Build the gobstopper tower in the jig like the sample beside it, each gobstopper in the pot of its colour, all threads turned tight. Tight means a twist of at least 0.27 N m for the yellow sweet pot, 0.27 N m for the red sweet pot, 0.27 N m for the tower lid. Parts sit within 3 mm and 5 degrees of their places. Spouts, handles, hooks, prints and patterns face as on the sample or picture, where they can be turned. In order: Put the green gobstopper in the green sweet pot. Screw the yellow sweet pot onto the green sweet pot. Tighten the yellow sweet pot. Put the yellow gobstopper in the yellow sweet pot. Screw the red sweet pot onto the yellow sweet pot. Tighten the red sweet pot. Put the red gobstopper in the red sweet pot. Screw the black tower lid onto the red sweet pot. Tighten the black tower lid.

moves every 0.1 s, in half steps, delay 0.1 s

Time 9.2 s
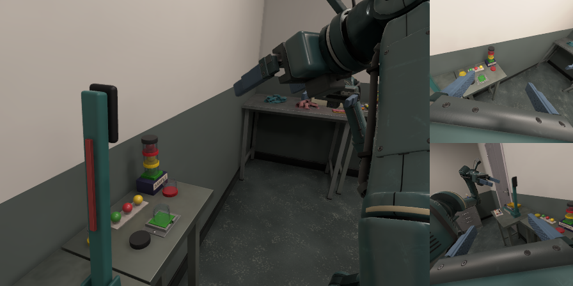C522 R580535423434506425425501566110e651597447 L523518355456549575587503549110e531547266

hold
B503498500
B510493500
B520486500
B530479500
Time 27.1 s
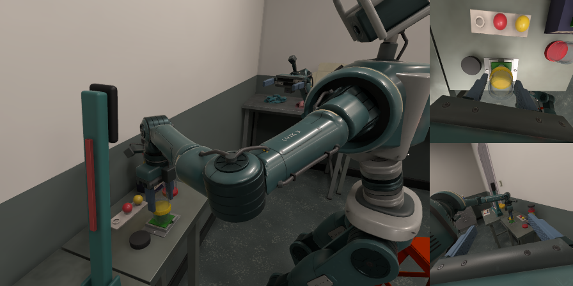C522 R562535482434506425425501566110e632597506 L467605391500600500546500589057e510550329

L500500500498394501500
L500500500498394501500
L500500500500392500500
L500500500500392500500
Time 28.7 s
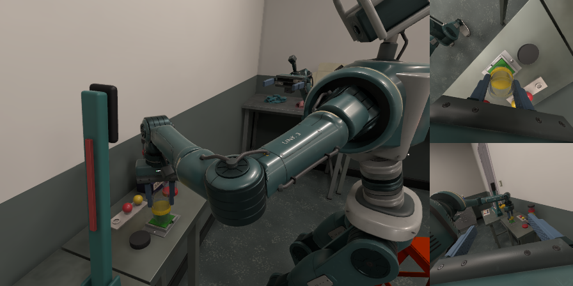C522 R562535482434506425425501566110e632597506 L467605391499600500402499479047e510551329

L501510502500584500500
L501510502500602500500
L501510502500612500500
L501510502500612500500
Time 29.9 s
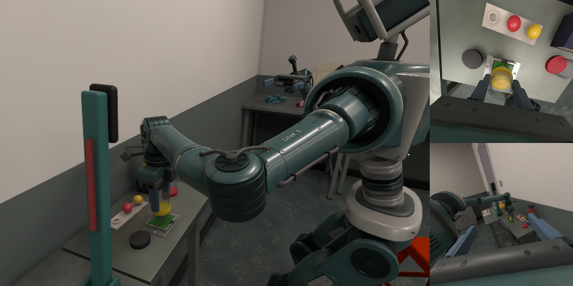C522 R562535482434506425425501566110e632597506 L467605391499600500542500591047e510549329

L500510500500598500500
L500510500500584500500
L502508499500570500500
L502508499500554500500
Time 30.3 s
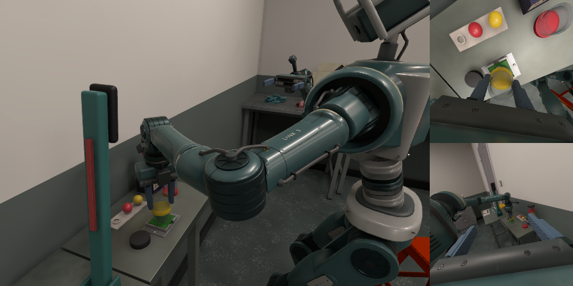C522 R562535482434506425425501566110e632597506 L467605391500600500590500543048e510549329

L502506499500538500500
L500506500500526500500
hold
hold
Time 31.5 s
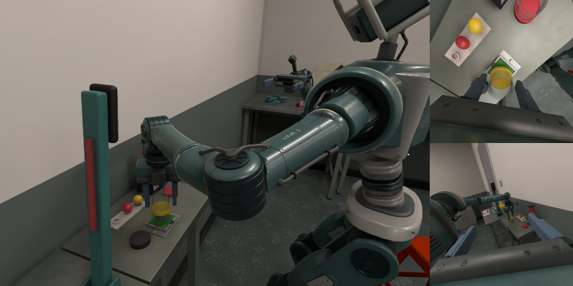C522 R562535482434506425425501566110e632597506 L467605391499600500599501515061e510548329

L494446506504474507500
L486442516506460511488
L474456527508448516500
L462478536512440519500
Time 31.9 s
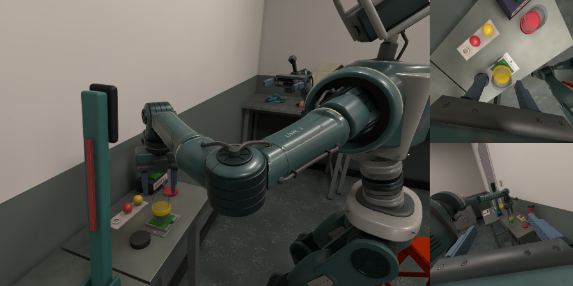C522 R562535482434506425425501566110e632597506 L466595393494600502594505534056e509546328

L451500544517434520500
L444520548521432523500e487520527
L444538548523436522500
L446546547524442519500
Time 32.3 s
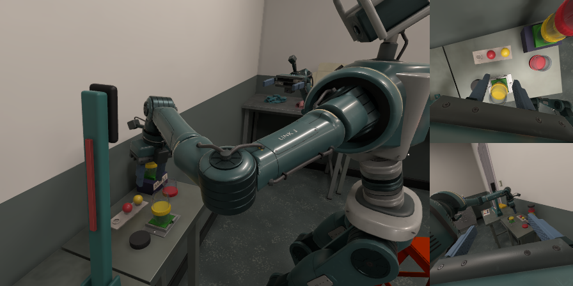C522 R562535482434506425425501566110e632597506 L456594401477597507567510574049e507550333

L453548539522452516500
L463544529518462513500
L478532518514474509500
L491520509507486505500
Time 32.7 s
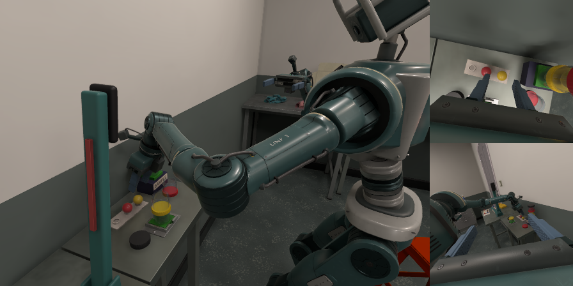C522 R562535482434506425425501566110e632597506 L446603410462592511534503594049e506557339

L496508502504494503500
hold
hold
hold
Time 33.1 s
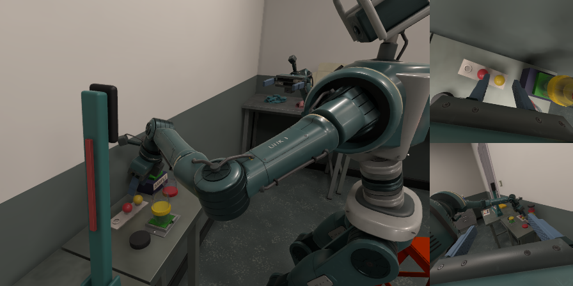C522 R562535482434506425425501566110e632597506 L444606411459591512528500596049e506558340

hold
L497518499
L496536500500500500490
L496548502
L496546502
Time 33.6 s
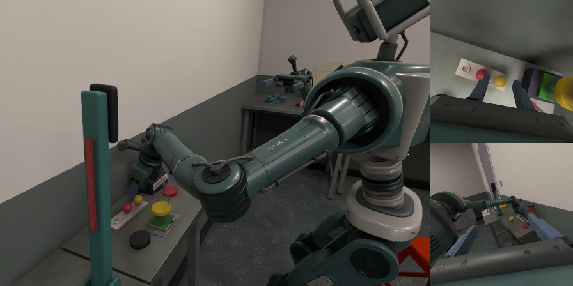C522 R562535482434506425425501566110e632597506 L444611411460591512528500596045e506560340

L498534501
L497516499
L500506500
hold
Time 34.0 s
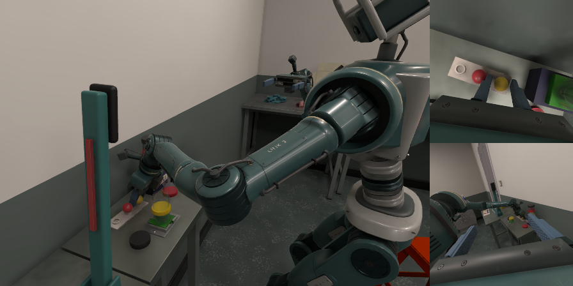C522 R562535482434506425425501566110e632597506 L443617411460591512528500596039e507562342

hold
L500500500500500500485
hold
hold
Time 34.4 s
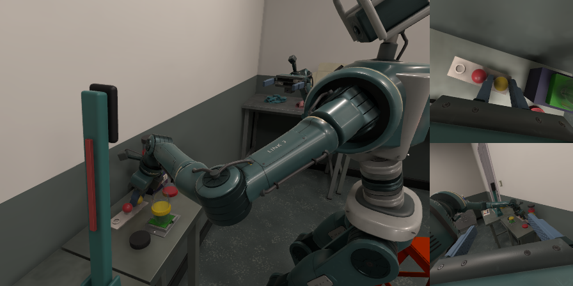C522 R562535482434506425425501566110e632597506 L443617411459591512528500596030e507562342

hold
L500496500
L501486502500498500495
L501470502499498503500
L508450498501498506500
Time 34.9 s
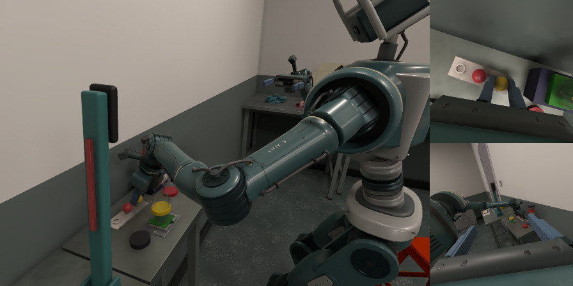C522 R562535482434506425425501566110e632597506 L443616411460591512528500596028e507562342

L518434491503496510500
L531426477505496513500
L542426464504496516500
L550434453505498518500
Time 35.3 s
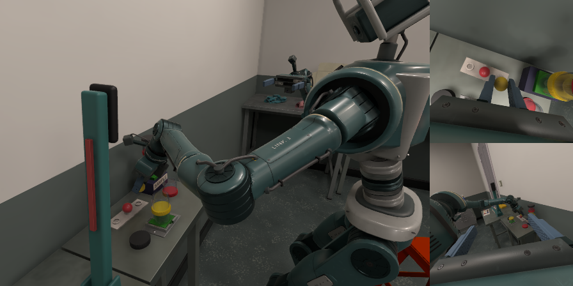C522 R562535482434506425425501566110e632597506 L447603409453587512525500597028e508556335

L553444447506500520500
L552460445505500518500
L548478450504500516500
L541500458503500514500
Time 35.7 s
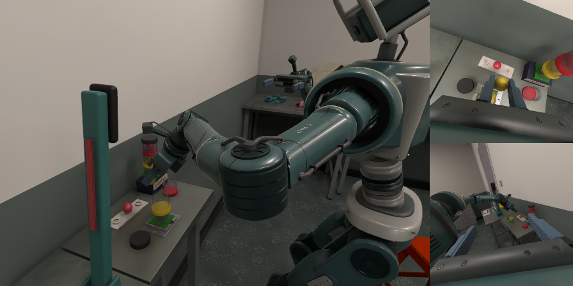C522 R562535482434506425425501566110e632597506 L458590398440579515524500597028e516539319

L531516468503500510500
L517524482503500505500
L506524494
L500516500
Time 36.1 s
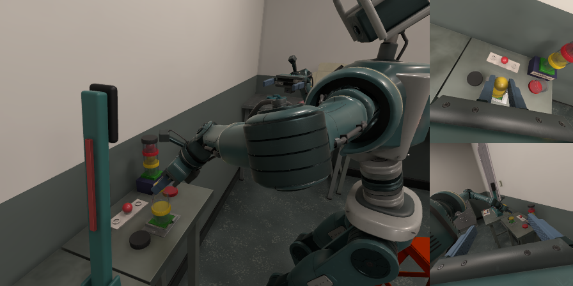C522 R562535482434506425425501566110e632597506 L465592391434573517524500597028e521527314

hold
hold
hold
hold
L500500500500500500510
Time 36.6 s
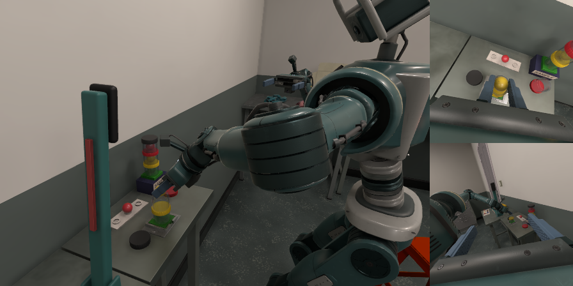C522 R562535482434506425425501566110e632597506 L465594391434573517524500597028e521528314

L500500500500500500509
hold
hold
L499496503499500498534
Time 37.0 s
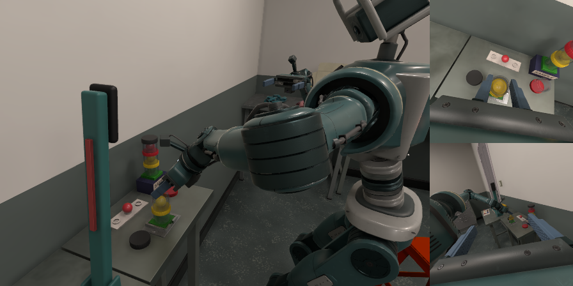C522 R562535482434506425425501566110e632597506 L465594391434573517524500597037e521528314

L499488507497500495500
L499482519497498486500
L498480535495496478500
L499486555496492471500
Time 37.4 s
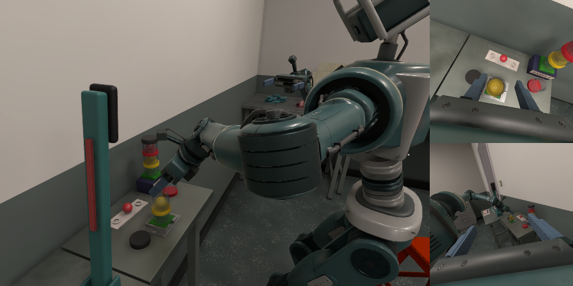C522 R562535482434506425425501566110e632597506 L465591394439578515523500597065e520530315

L501492570496488463500
L502504580495486457500
L504518588494484454500
L506532588494482455500e453558629
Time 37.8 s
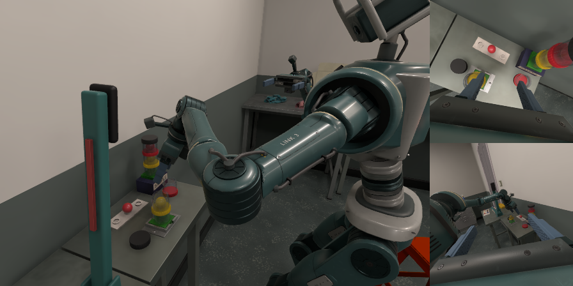C522 R562535482434507425425501566110e632597506 L465591409464593508514497599071e509552331

L506540580496480459500
L505540565495482464500
L506540549494484472500
L503534532497488481500
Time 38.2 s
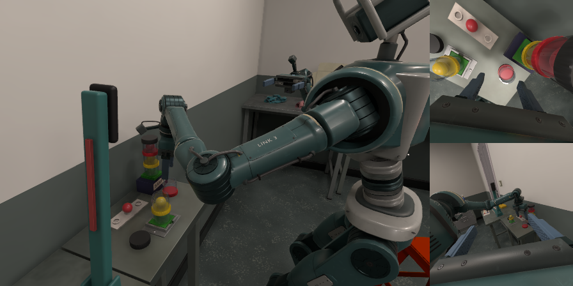C522 R562535482434507425425501566110e632597506 L466599425492600501500499600071e501562356

L502524517499492489500
L501512506499496494500
hold
hold
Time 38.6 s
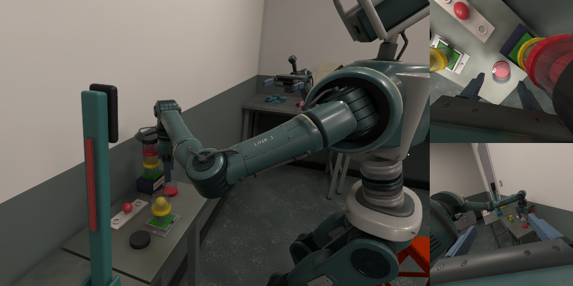C522 R562535482434507425425501566110e632597506 L467604429501600499495501600071e501564364

hold
hold
hold
L500516500
L500530500501500502488
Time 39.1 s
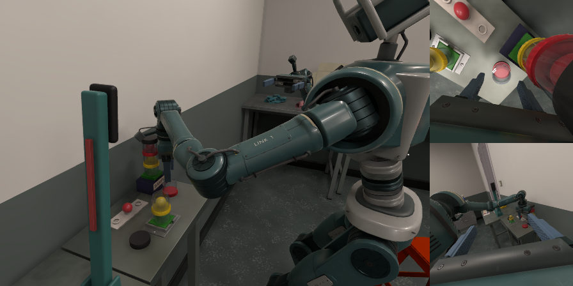C522 R562535482434506425425501566110e632597506 L467604429500600500495500600071e501564364

L500544500
L500548500
L500544500
L498532501
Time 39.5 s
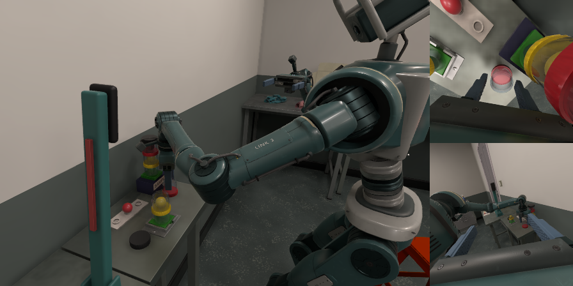C522 R562535482434506425425501566110e632597506 L467613429500600500495500600059e502567363

L500518500
L500508500500500500485
L500502500
hold
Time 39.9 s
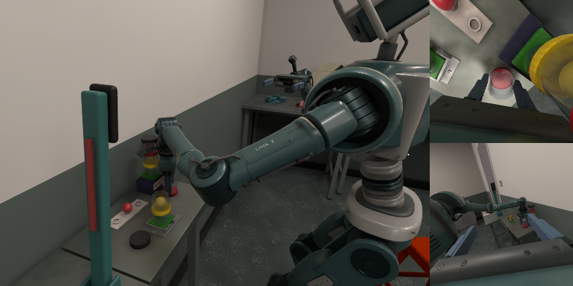C522 R562535482434506425425501566110e632597506 L466617429500600500495500600049e503569363

hold
L502498499500498500500
L506484494500492500496
L511466487500482500500
L515448474501466502500
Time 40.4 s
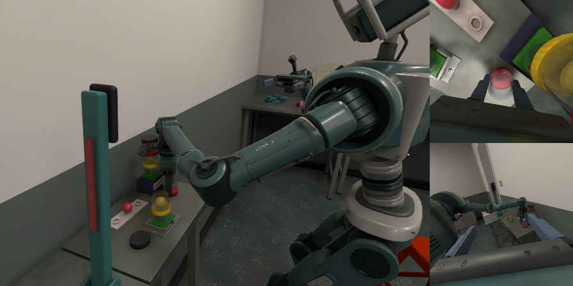C522 R562535482434506425425501566110e632597506 L467616428500600500492500600047e503568362

L520436460501448502500
L517424446500428500500e494456442
L510420434499412498500e492436434
L501424425501398497500e500434428
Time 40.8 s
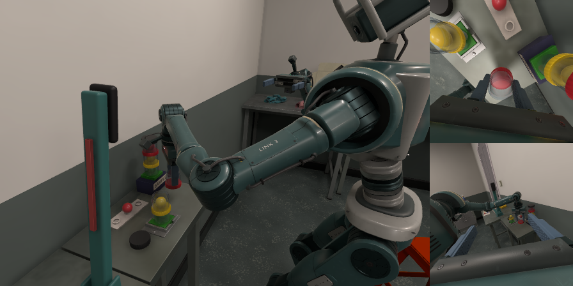C522 R562535482434506425425501566110e632597506 L471602420498600500456499590047e503563353

L495438419501392497500e510446429
L490458417499394498500e518464436
L486478422499400498500
L485496433500414500500
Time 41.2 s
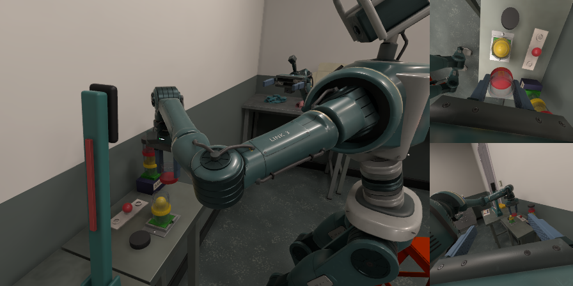C522 R562535482434506425425501566110e632597506 L470589403499600500406499534047e504552339

L487508446500432500500
L490512464500456500500
L494512480500476500500
L496506493500490500500
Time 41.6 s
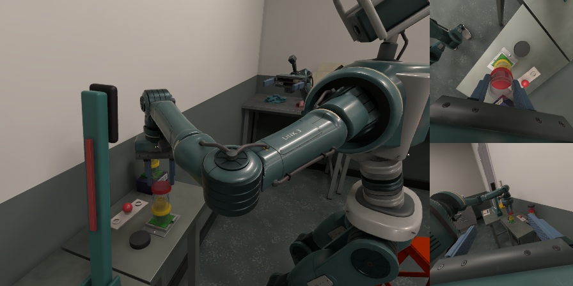C522 R562535482434506425425501566110e632597506 L468589391500600500401499484047e509548330

L499502498
hold
L500500500500500500500
L500500500
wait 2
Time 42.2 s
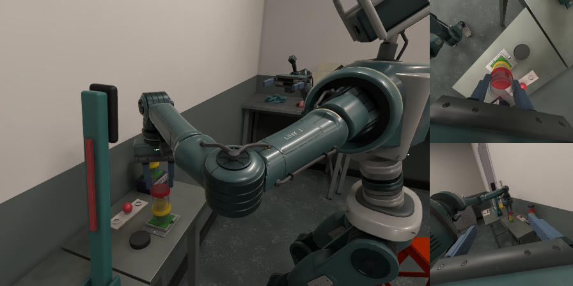C522 R562535482434506425425501566110e632597506 L467590391500600500402500479047e509547329

L500508500
L500516500
L500520500
L500518500500504500500
L500512500500524500500
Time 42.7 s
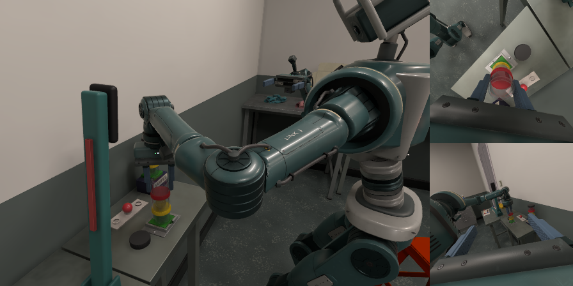C522 R562535482434506425425501566110e632597506 L467593391500600500402500479047e509548329

L500510500500550500500
L498512501500578500500
L498512501500600500500
L498512501500610500500
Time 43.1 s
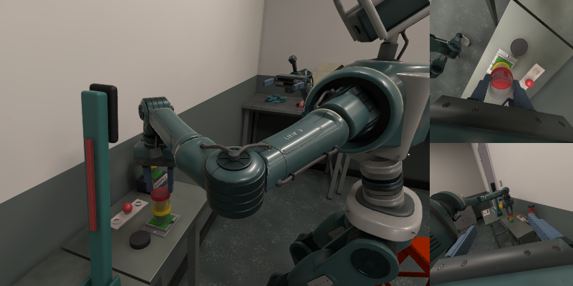C522 R562535482434506425425501566110e632597506 L467593391500600500401500513047e509548329

L498512501502614499500
L498512501502614499500
L500512500500614500500
L500512500502614499500
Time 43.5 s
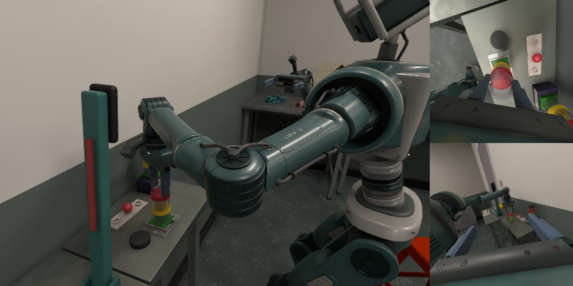C522 R562535482434506425425501566110e632597506 L467594391500600500442500581047e509548329

L500512500502612499500
L501512502500612500500
L501512502500614500500
L501512502502614499500
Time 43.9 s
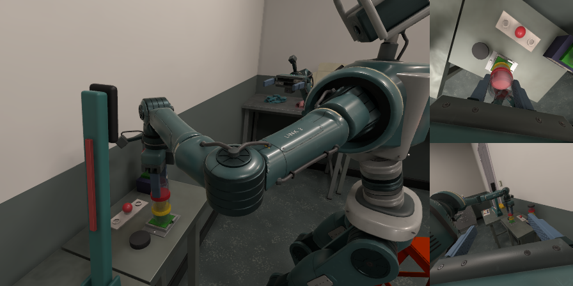C522 R562535482434506425425501566110e632597506 L467594391499600500520500598047e509547329

L501512502501614497500
L501512502499614498500
L503512501500612500500
L502512499502614499500
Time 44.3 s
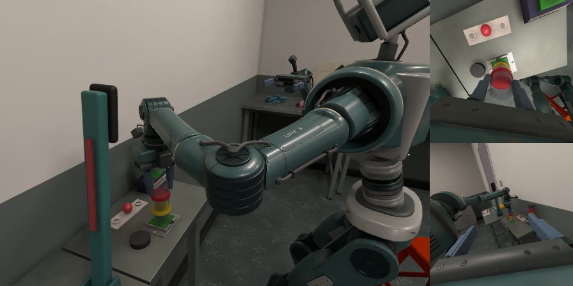C522 R562535482434506425425501566110e632597506 L467594391499600500586501551047e509547329

L502512499499614498500
L502510499499614498500
L502510499499612498500
L502510499500612500500
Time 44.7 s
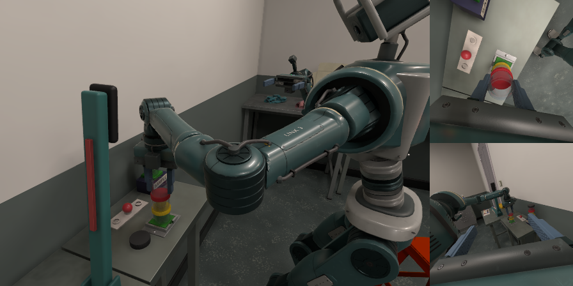C522 R562535482434506425425501566110e632597506 L467594391499600500596501471047e509546329

L502510499500614500500
L502510499499614498500
L502510499499614498500
L502510499500614500500
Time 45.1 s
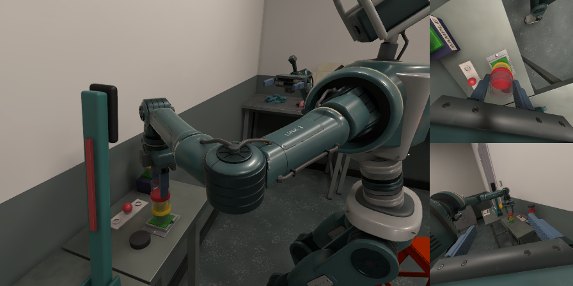C522 R562535482434506425425501566110e632597506 L467594391500600500544501410047e509546328

L502510499500608500500
L502510499500584500500
L500510500500558500510
L500510500500530500500
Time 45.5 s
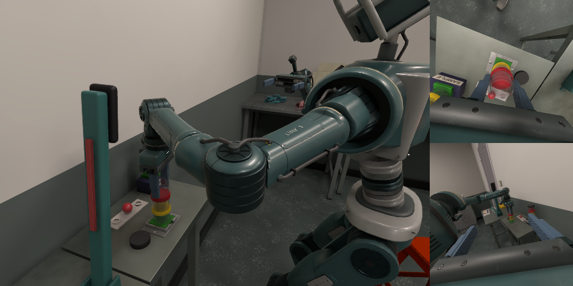C522 R562535482434506425425501566110e632597506 L467594391500600501471500404047e509545328

hold
hold
L501510497497498499500
L500502500498476501500
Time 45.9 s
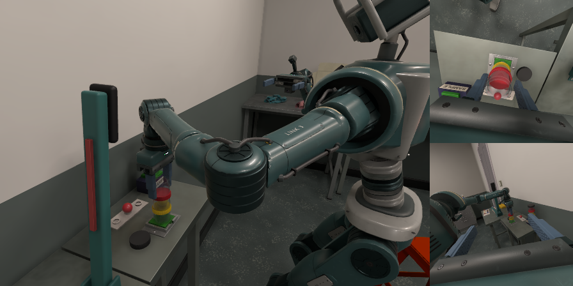C522 R562535482434506425425501566110e632597506 L467595391500600501459501409057e509545328

L500494500500448500500
L498492501500424500500
L497494499500408500500
L500498500500402500500
